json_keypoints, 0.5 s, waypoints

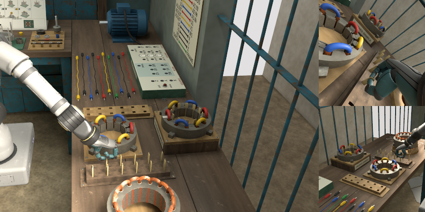R 447 -163 852, 0 0 -100, 100 -1 0, 0, tips 15 32 90, 16 45 91, 5 37 62. Base. Camera 373 -1055 1637, 22 82 -53, 97 -21 7
{"arm": {"points": [447.0, -162.5, 972.2, 436.5, -162.6, 852.2, 456.5, -162.8, 852.1], "thumb": [14.7, 31.6, 90.3], "index": [16.0, 45.2, 91.5], "middle": [5.2, 36.8, 62.1]}, "base": [0.0, 0.0, 0.000]}

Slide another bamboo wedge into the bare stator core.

{"arm": {"points": [444.5, -156.9, 1025.8, 435.6, -157.6, 905.7, 456.0, -155.6, 905.9], "thumb": [15.4, 36.6, 87.9], "index": [17.0, 39.9, 88.2], "middle": [5.3, 36.9, 56.7]}, "base": [-0.2, 0.0, 0.000]}
